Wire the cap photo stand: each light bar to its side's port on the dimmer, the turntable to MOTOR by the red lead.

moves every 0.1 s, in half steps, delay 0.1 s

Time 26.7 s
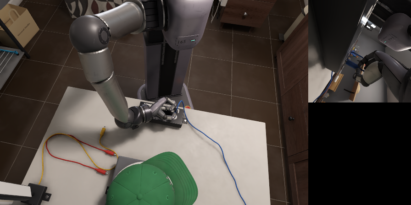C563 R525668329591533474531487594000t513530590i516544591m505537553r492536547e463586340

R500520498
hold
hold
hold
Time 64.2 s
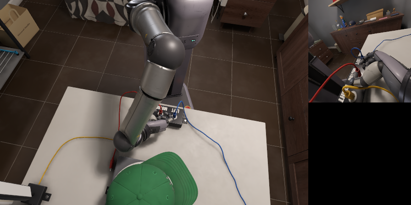C563 R508667328513546588597515478018t514518590i514559591m506537563r492534555e508591333

R419446431481538508500e416452506
R388452441473552513500e405446513
R369464451468562516500e410450519
R366474458466566518500e416456522
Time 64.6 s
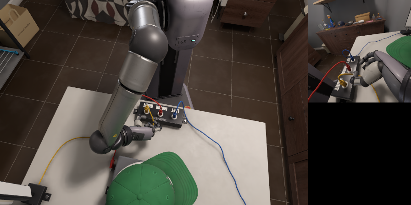C563 R494660317530557577588516454016t514520590i514559591m506537563r492534555e495584335

R366480462466568518500
R367484464466566518500
R367486466468564516500
R375490469470558516500
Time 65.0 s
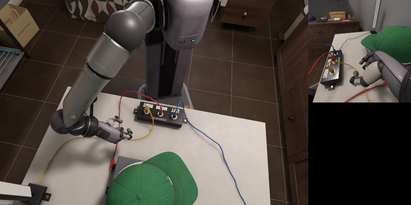C563 R473658310547573550564512424016t514520590i514559591m506537563r492534555e482578338

R388494473475548513500
R409496481481536510500
R432498488487526508500
R455500493491516505500
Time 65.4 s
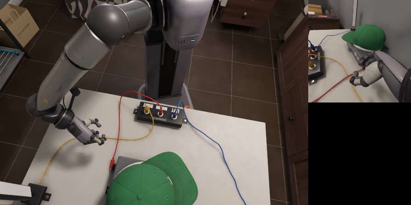C563 R457657306552580530544505410016t514520590i514559591m506537563r492534555e474578341

R471500495494510503500
R486500498
hold
hold
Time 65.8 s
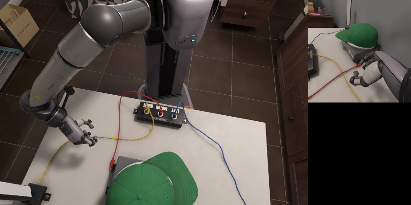C563 R453658305552582526540504408016t514520590i514559591m506537563r492534555e472578341

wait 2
R509506495496506498500
R515512488491512495500
R518514486485526490500
R517514488478540485500
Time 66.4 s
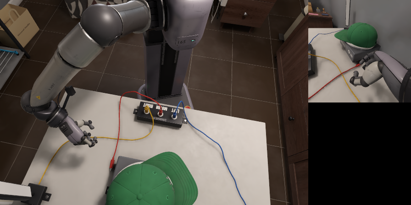C563 R455659304554581522536501407016t514520590i514559591m506537563r492534555e471578341

R515514492474554483500
R513514494472564481500
R514516496474570485500
R514516496476574489500
